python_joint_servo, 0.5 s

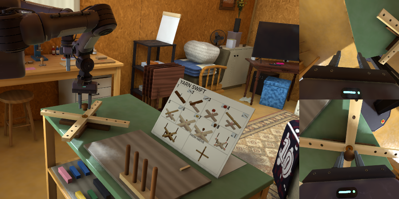R joints 99 -2 -122 92 -58 8 -57, 411 47 107, 0 0 -100, -87 50 -1, 31. L joints 111 70 -117 102 -81 5 103, 448 388 205, 0 0 -100, -30 -95 0, 52. Torso joints 841. Base. Camera -63 -1128 647, 55 76 -36, 83 -56 9
right.servo_j([1.734, -0.032, -2.126, 1.601, -1.008, 0.140, -0.991])
right.gripper.move(0.031)
left.servo_j([1.931, 1.223, -2.050, 1.775, -1.408, 0.088, 1.796])
left.gripper.move(0.052)
torso.move(0.841)
base.move(0.000, 0.000, 0.000)

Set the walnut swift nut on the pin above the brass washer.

right.servo_j([1.716, -0.052, -2.160, 1.580, -0.971, 0.131, -0.988])
right.gripper.move(0.021)
base.move(0.000, 0.000, 0.001)
